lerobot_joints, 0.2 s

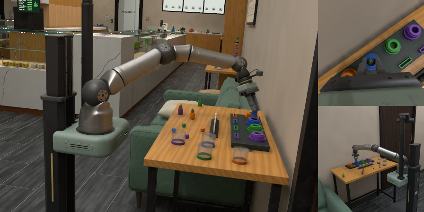R joints 127 -62 127 54 23 60 -131, 714 304 106, 43 -25 -87, -50 -87 0, 24. Torso joints 441. Base. Camera 588 -1315 488, -20 95 -25, 97 22 6
{"j1.pos": 126.9, "j2.pos": -62.0, "j3.pos": 126.8, "j4.pos": 54.4, "j5.pos": 23.2, "j6.pos": 59.9, "j7.pos": -130.6, "grip.pos": 22, "t1.pos": 440.5, "forward.pos": 0.0, "left.pos": 0.0, "turn_left.pos": 0.0}

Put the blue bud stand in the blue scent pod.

{"j1.pos": 127.0, "j2.pos": -62.5, "j3.pos": 127.0, "j4.pos": 54.6, "j5.pos": 23.4, "j6.pos": 59.2, "j7.pos": -130.5, "grip.pos": 18, "t1.pos": 440.5, "forward.pos": 0.0, "left.pos": 0.0, "turn_left.pos": 0.0}
